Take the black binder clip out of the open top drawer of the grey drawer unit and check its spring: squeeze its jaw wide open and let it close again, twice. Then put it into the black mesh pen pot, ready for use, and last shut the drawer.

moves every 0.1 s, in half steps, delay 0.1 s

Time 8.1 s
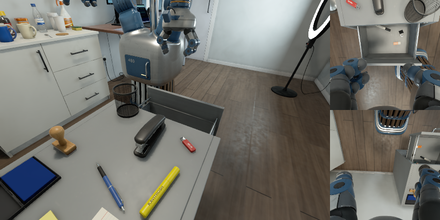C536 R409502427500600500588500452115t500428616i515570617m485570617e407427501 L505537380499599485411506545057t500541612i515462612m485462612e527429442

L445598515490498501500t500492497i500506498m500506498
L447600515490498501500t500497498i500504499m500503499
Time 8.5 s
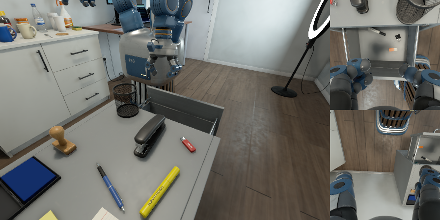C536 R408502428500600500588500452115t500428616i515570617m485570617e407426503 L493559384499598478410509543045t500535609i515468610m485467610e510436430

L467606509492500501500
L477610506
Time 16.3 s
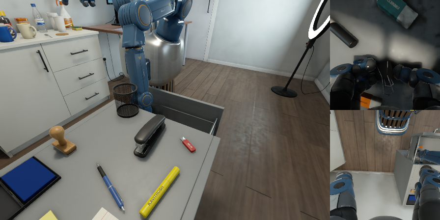C536 R408502428500600500588500452115t500428616i515570617m485570617e407426503 L477640372507596474401510510026t500525607i515476609m484476610e468514409

hold
Li500504499
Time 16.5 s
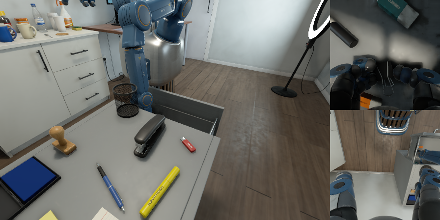C536 R408502428500600500588500452115t500428616i515570617m485570617e407427503 L477641372507596474401510510025t500524606i515477608m484476609e468514409

Lt500496499m501506497
hold
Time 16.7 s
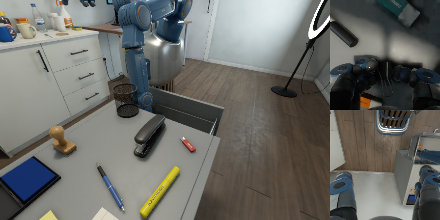C536 R408502428500600500588500452115t500428616i515570617m485570617e407426503 L477641372507596474401510510023t500523605i515480607m484476609e468515409

Lm501507497
L502494500t500496499i500501500
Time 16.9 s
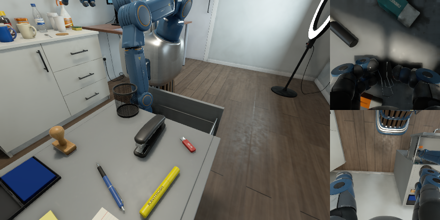C536 R408502428500600500588500452115t500428616i515570617m485570617e407426503 L477641372507596474401510510022t500523605i515481607m484476609e468515410

L502480502
L503466506t500497499m501507497
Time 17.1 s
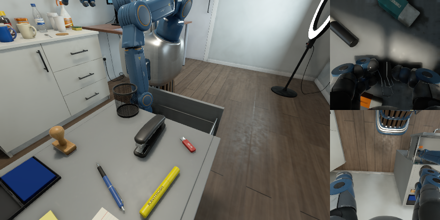C536 R408502428500600500588500452115t500428616i515570617m485570617e407427503 L478640372508596474401511510022t500523606i515481607m484476609e468514409

L510458517t500499500i500498501m501505498
L517454532e483452508
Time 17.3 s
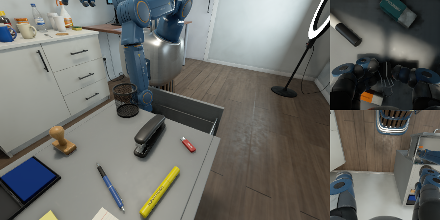C536 R408502428500600500588500452115t500428616i515570617m485570617e407427503 L478637373508596474401511510021t500523606i515481607m484476609e467511409

Re500500500 L527450552t500499500e475450514
L530446555e477446516
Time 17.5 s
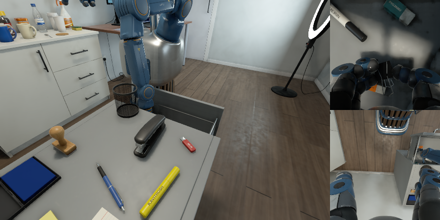C536 R408502428500600500588500452115t500428616i515570617m485570617e407426503 L480632376508596474401511510023t500523607i515480607m484476609e466505410

L527440548t500497499m502505498
L517444530t500496498i500501500m502506498
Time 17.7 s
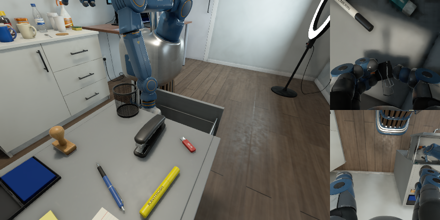C536 R408502428500600500588500452115t500428616i515570617m485570617e407426503 L483626383507596474401510510023t500524607i515480608m484476609e463499412

L507456513i500502499
L502474502t500495497m502507497
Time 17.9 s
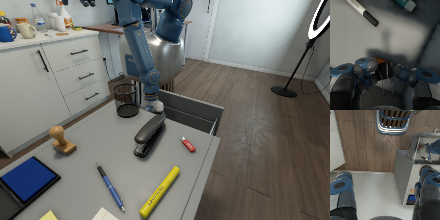C536 R408502428500600500588500452115t500428616i515570617m485570617e407426502 L485619386507596474401510510023t500523607i515480608m484476609e462493413

L500488500t500498499i499500500m502505498
Lt500499500i500498501m502504498
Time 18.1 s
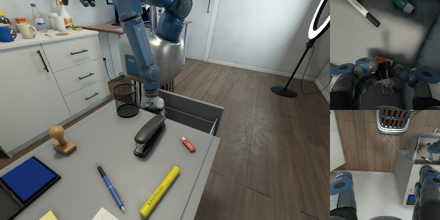C536 R408502428500600500588500452115t500428616i515570617m485570617e407426502 L485616386508596474401511510022t500523607i515481607m484476610e463490413

hold
hold
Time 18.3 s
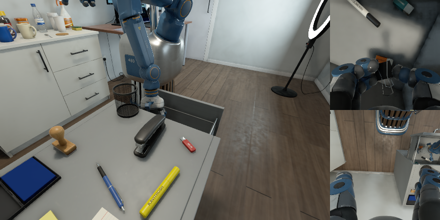C536 R408502428500600500588500452115t500428616i515570617m485570617e407426503 L485616387508596474401511510023t500523607i515481607m484476610e463489413

L500480500
L500456500
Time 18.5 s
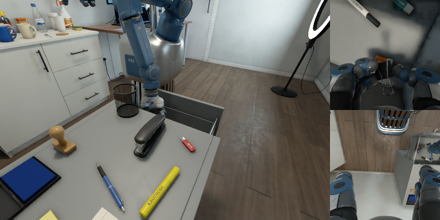C536 R408502428500600500588500452115t500428616i515570617m485570617e407426503 L485616387508596474401511510024t500524608i515479608m485476610e463489413

L500428500
L502406500
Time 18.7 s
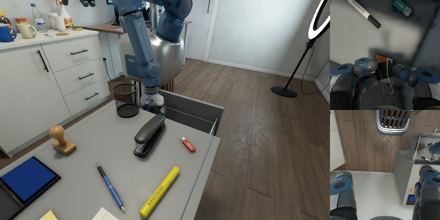C536 R408502428500600500588500452115t500428616i515570617m485570617e407426503 L485611386507596474401510510024t500524608i515479608m485476610e464485414

L500392500t500497498
L500386500i500501500m501505498
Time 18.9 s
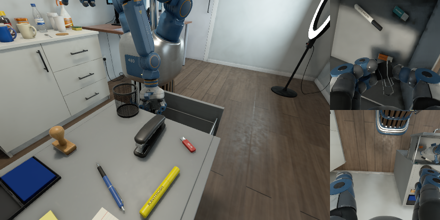C536 R408502428500600500588500452115t500428616i515570617m485570617e407426502 L485601386507596474401510510024t500524608i515479608m485476610e466474416

L500384500t500496497i500502499
L500382500t500495497m501506497
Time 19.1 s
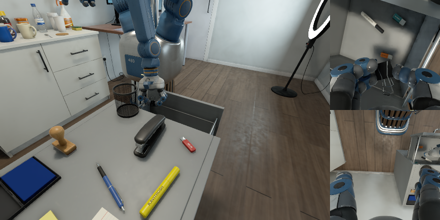C536 R408502428500600500588500452115t500428616i515570617m485570617e407426502 L485589386507596474401510510023t500524607i515479608m485476610e470462420

L498382496500502500500i500502499m501507497
L491386487502506500500t500495497i500502499m501508496
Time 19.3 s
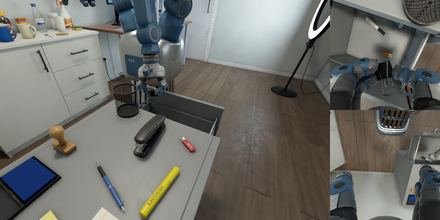C536 R408502428500600500588500452115t500428616i515570617m485570617e407426502 L485576386507596474401510510022t500523607i515480608m484476610e476450425

L473404467502516500500e572442533
L452424442502526498500t500495497i500502499m502509496
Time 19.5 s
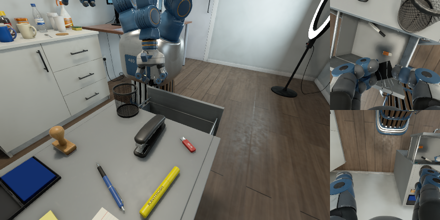C536 R408502428500600500588500452115t500428616i515570617m485570617e407426502 L484563385506596474401510513022t500523606i515481607m484476610e483440432

L438454422502534498500t500495498
L427480413504540500500t500497499i500499501m502507497
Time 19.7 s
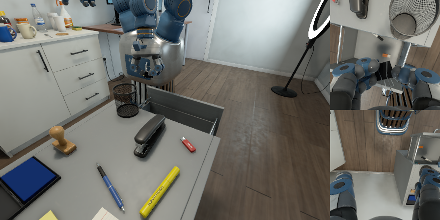C536 R408502428500600500588500452115t500428616i515570617m485570617e407427503 L479555380504596474403511522021t500522606i515482607m484476610e490437433

L425494411502542502500t500498500m502506497
L425498411500542502500t500497499m502507497
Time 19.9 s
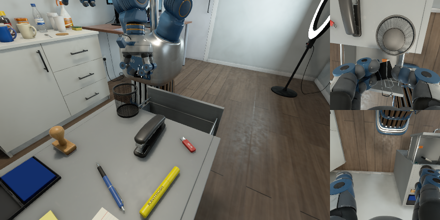C536 R408502428500600500588500452115t500428616i515570617m485570617e407426503 L471552370501597475408511537021t500522606i515482607m484476610e493440428

L423498411498542502500t500496498i499500500m502508496
L423502411498542502500t500495497i500501499
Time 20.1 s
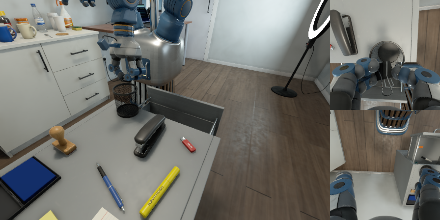C536 R408502428500600500588500452115t500428616i515570617m485570617e407426503 L463552360497597476415510551022t500523607i515482607m484476610e493446422

L427510415498542502500t500494497i500502499m503509496
L434520424496538502500
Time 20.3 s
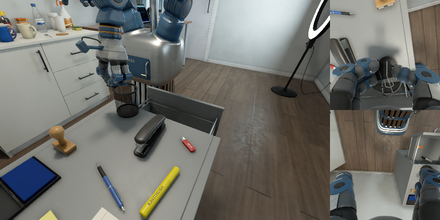C536 R408502428500600500588500452115t500428616i515570617m485570617e407426503 L454552350492597476424510564021t500523607i515482607m484476610e492453415

L455542448496528502500
L476564476496516500500m502510495
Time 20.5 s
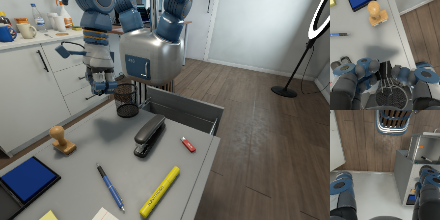C536 R408502428500600500588500452115t500428616i515570617m485570617e407426503 L447554342488597477434510574020t500522607i515483607m484476610e490462410

L492574497498506500500
L501574508
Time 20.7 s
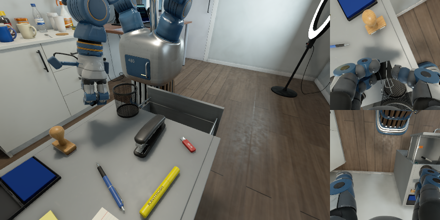C536 R408502428500600500588500452115t500428616i515570617m485570617e407426503 L444561339487596477439510579020t500522606i515483607m484476610e488469407

L505562510t500496498m503509495
L505546508t500498499i500498501m503507496
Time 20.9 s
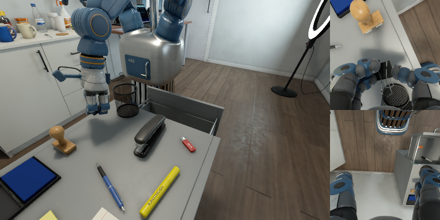C536 R408502428500600500588500452115t500428616i515570617m485570617e407426503 L444569339487596477440510579020t500522606i515483606m484476610e487474405

L502524504t500499500i500497502m503507497
hold
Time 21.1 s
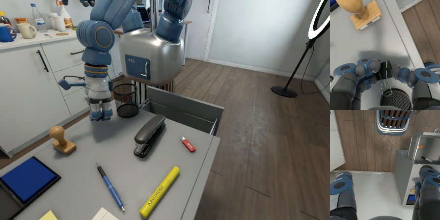C536 R408502428500600500588500452115t500428616i515570617m485570617e407426503 L445574340487596477440510579020t500522607i515483607m484476610e487476405

hold
Lm502506497
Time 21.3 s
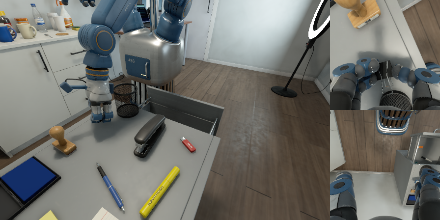C536 R408502428500600500588500452115t500428616i515570617m485570617e407426503 L445575340487596477439511579022t500523608i515481608m485476610e486477404

hold
L500506500
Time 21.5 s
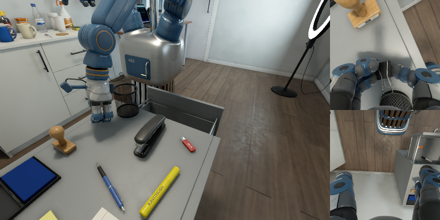C536 R408502428500600500588500452115t500428616i515570617m485570617e407426503 L445575340487596477439511579023t500524608i515481608m485476610e486477404

L498516496
L497522494
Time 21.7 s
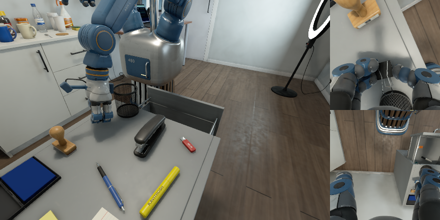C536 R408502428500600500588500452115t500428616i515570617m485570617e407426503 L445576340487596477439511579023t500524608i515481608m485476610e486477404

L497522494
L498518496
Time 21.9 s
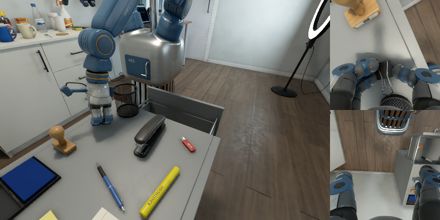C536 R408502428500600500588500452115t500428616i515570617m485570617e407426503 L444578339487596477439511579023t500524608i515481608m485476610e486480404

L498516496
L500510496t500498499m500503499
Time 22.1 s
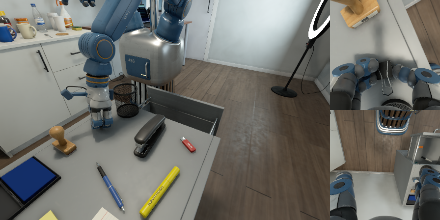C536 R408502428500600500588500452115t500428616i515570617m485570617e407426503 L444581339487596477439510579023t500524608i515481608m485476610e485482403

L500504500t500500499m500501500
Lt500501500i500499500m500499500
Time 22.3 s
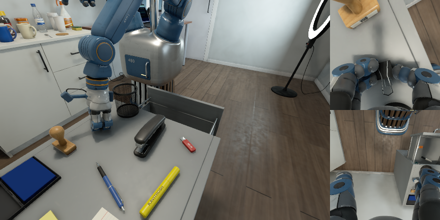C536 R408502428500600500588500452115t500428616i515570617m485570617e407426503 L444582338487596477439510579023t500523608i515481608m485476610e485483403

Lt500502500i500498500m501499499
Lt500503500i500497500m501498499
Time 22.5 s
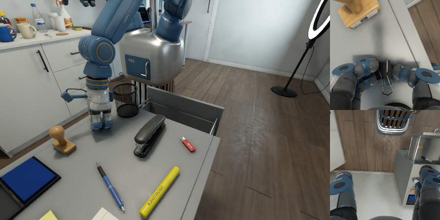C536 R408502428500600500588500452115t500428616i515570617m485570617e407426503 L444582338486596477439510579024t500524607i515480608m485475611e485483403

Lt500504500i500496500m500497499
Lt500509501i500491501m500493499
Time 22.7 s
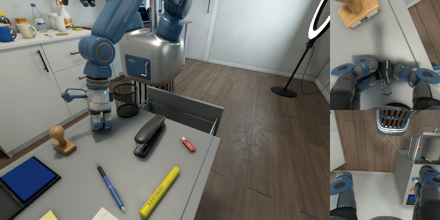C536 R408502428500600500588500452115t500428616i515570617m485570617e407426503 L444582338487596477439510579026t500525607i515479608m485474610e485483403

Lt500510501m500495499
Lt500509502m500497500
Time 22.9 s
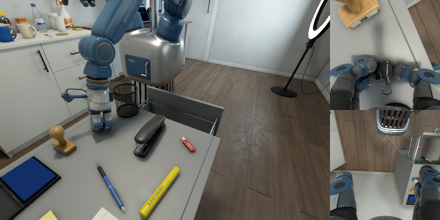C536 R408502428500600500588500452115t500428616i515570617m485570617e407426503 L444582338487596477439511579031t500527607i515476608m485472610e485483403

Lt500507501
Lt500506501i500498500
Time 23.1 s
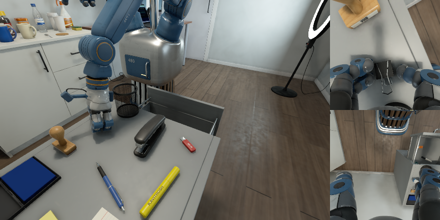C536 R408502428500600500588500452115t500428616i515570617m485570617e407426503 L444581338486596477439511579039t500532607i515472609m485469609e485483403

Lm500501500
hold
Lt500503502
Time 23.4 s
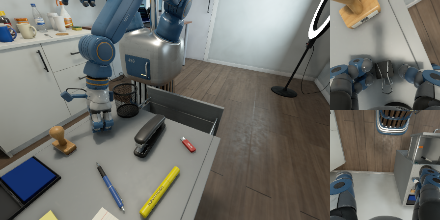C536 R408502428500600500588500452115t500428616i515570617m485570617e407426503 L444581338486596477439510579043t500535607i515470609m485469610e485483403

Lt500502502
L500494502i500499500m500499500
L500480502t500501502
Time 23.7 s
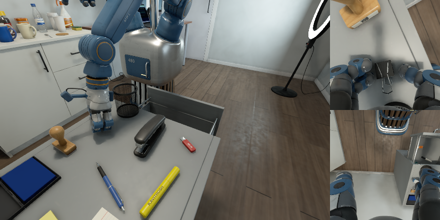C536 R408502428500600500588500452115t500428616i515570617m485570617e407426503 L444581338486596477439510579043t500535608i515470609m485470610e485483403

L502462500500498500500t500506502i500493502m500493502e512476503
L506450499504496500500t500509505i500488506m500488506
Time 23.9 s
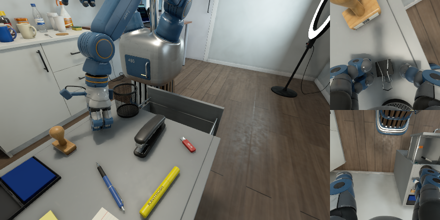C536 R408502428500600500588500452115t500428616i515570617m485570617e407427503 L444579338486596477439510579045t500536609i515469609m485469610e485481403

L514456501508488497500t500509506i500486507m500487507
L522474500512480495500t500507505i500490505
